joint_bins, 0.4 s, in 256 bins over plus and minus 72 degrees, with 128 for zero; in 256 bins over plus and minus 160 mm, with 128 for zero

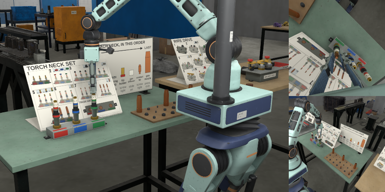R joints -21 40 8 87 -6 53 -24, 527 252 179, 0 0 -100, -82 57 0, 20. Torso joints 431. Base. Camera -822 1045 586, 75 -60 -28, -62 -78 0

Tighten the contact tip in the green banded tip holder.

140 130 146 129 113 129 61 37 128 128 128 128
